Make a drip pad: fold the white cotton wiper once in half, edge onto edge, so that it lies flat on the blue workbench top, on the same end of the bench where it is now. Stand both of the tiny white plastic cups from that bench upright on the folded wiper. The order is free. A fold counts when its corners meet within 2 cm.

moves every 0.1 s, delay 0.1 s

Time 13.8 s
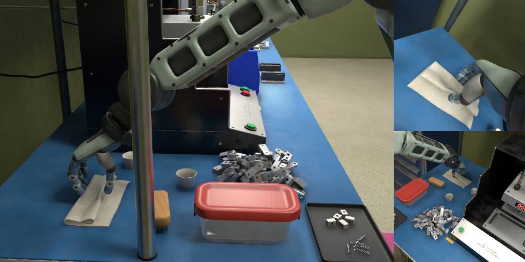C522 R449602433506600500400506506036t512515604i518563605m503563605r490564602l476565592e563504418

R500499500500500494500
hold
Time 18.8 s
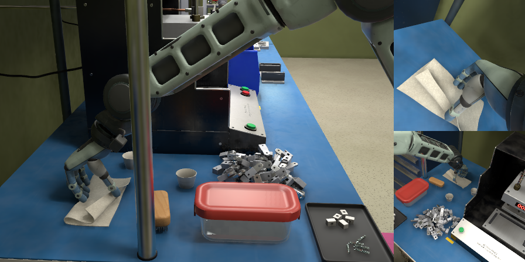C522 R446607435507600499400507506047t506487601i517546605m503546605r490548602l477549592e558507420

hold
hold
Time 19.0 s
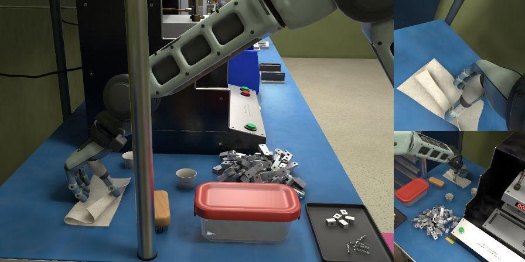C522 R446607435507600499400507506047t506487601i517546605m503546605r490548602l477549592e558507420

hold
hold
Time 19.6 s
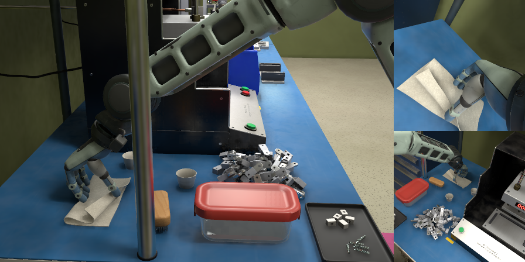C522 R446607435507600499400507506047t506487601i517546605m503546605r490548602l477549592e558507420

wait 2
Rt500502501
Rt499494497
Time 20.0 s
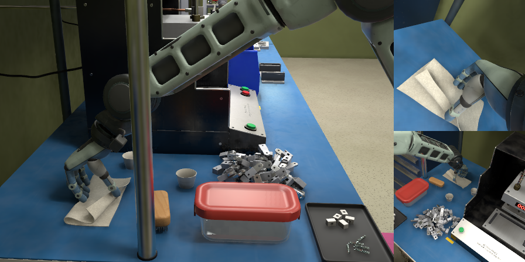C522 R446607435507600499400507506047t506487601i517546605m503546605r490548602l477549592e558507420

Rt499490495
hold
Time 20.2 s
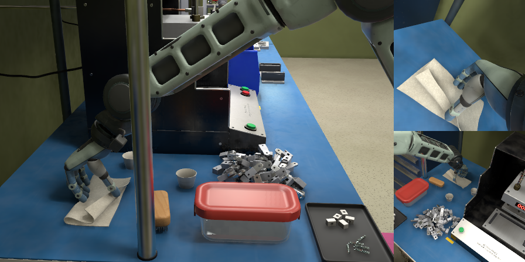C522 R446607435507600499400507506050t506484600i517546605m503546605r490548602l477549592e558507420

hold
hold
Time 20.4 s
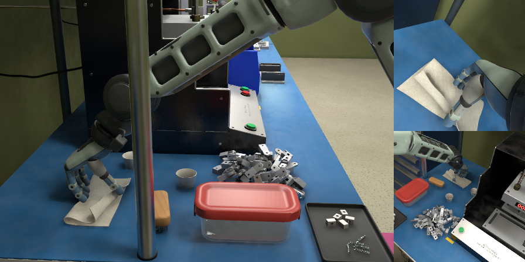C522 R446607435507600499400507506056t505478597i517546605m503546605r490548602l477549592e558507420

Rt500499499
hold
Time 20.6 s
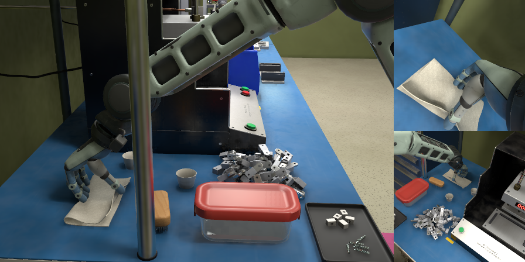C522 R446607435507600499400507506057t505477597i517546605m503546605r490548602l477549592e558507420

hold
hold
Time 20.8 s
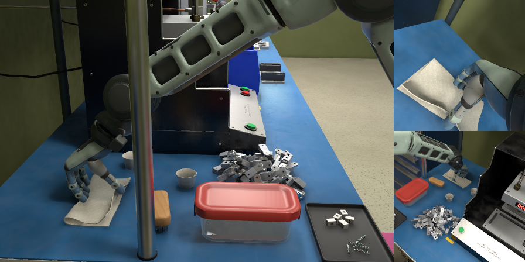C522 R446607435507600499400507506057t505477596i517546605m503546605r490548602l477549592e558507420

hold
Rt501500501
hold
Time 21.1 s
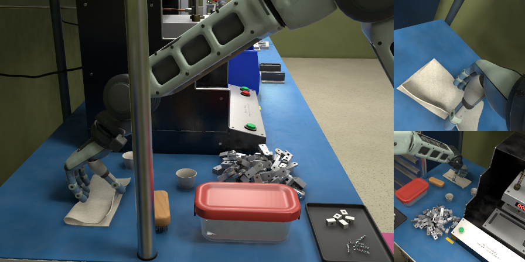C522 R446607435507600499400507506056t505478597i517546605m503546605r490548602l477549592e558507420

R501496499t500499499
R503490499e505497495
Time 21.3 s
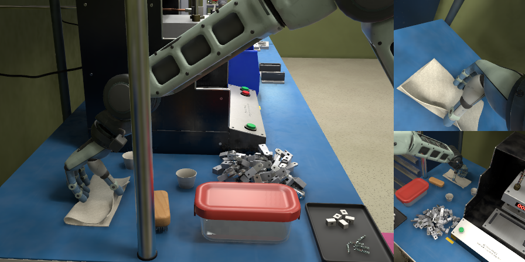C522 R446607435507600499400507506055t506479598i517547605m503547605r490548602l477549592e559507419

R506486500t499497498
R511488500
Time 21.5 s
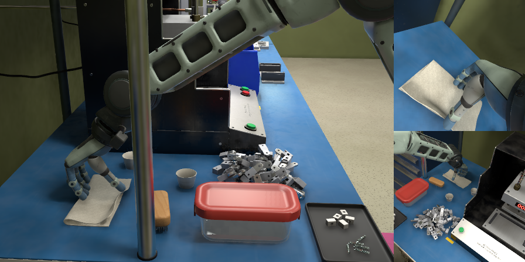C522 R447604435507600500400507506058t505477596i518547605m503547605r490548602l477549592e560506418

R511492499
R506495500
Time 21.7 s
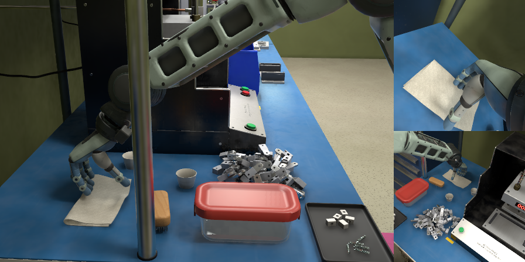C522 R449602434507600499400507506058t505476596i518547605m503547605r490548602l477549592e563504418

hold
hold
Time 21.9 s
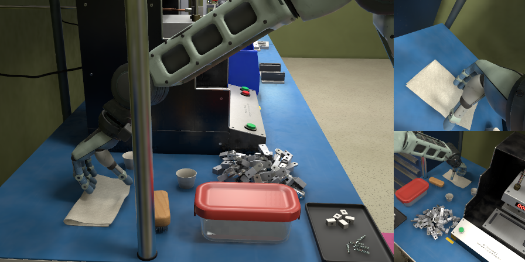C522 R450602434507600499400507506058t505477596i518547605m503547605r490548602l477549592e563504418

R501497500t500502502i500503501m500502501r500502500l500503501
R501490500t507523508i500530500m500529500r500525501l499527500
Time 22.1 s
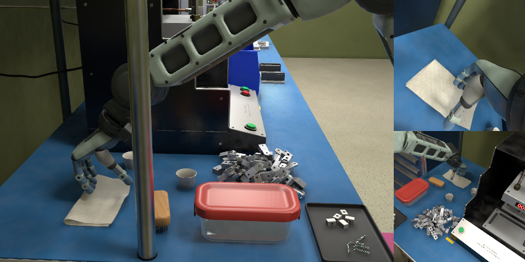C522 R450602434507600499400507506056t505479598i518548605m503548606r490548602l477550592e563504418

R502482502t507519507i500533500m500530500r500533500l499527499
R505478513502500501500
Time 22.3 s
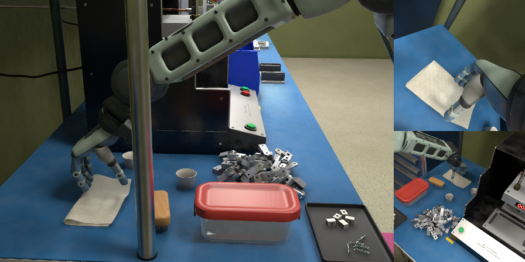C522 R450599435507600500400507506063t510494604i518571606m503570607r489569604l475571593e565503418

R509479525504500502500m500511499l502509497
R512486536505500502500l501507497
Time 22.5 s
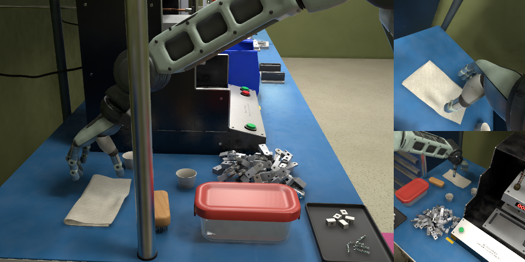C522 R451594440506600502400505506069t512497605i518580605m503578606r490580602l476576592e568501420

R514494543505501502500
R515500545506501502500
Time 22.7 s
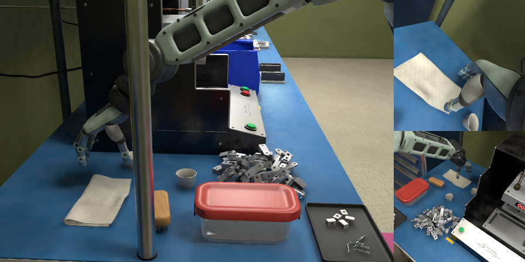C522 R454593449504600506400504507070t512498605i518580605m503580606r490581602l477579590e570500423

R515504545507500502500
R514506541506500502500
